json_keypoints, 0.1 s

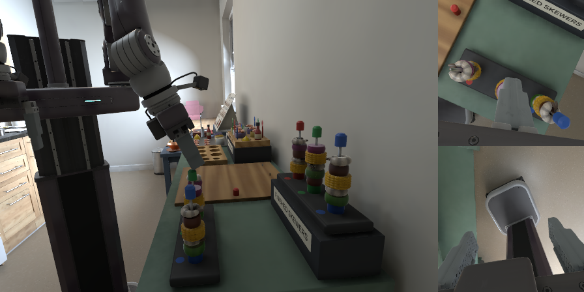R 310 -115 230, 0 0 -100, -26 -97 0, 94. L 512 195 180, 10 39 -92, 97 -26 -1, 0. Base. Camera 921 -23 317, -81 55 -23, 57 82 -4
{"right": {"points": [309.8, -114.5, 349.8, 324.4, -59.4, 229.8, 295.0, -169.6, 229.8]}, "left": {"points": [500.1, 148.4, 289.9, 521.6, 192.7, 180.0, 502.3, 197.8, 180.1]}, "base": [0.0, 0.0, 0.000]}

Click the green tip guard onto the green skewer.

{"right": {"points": [310.4, -114.4, 350.2, 325.1, -59.4, 230.1, 295.7, -169.6, 230.2]}, "left": {"points": [501.1, 148.5, 293.6, 535.9, 189.2, 183.6, 489.6, 201.5, 183.9]}, "base": [0.1, -0.1, 0.000]}
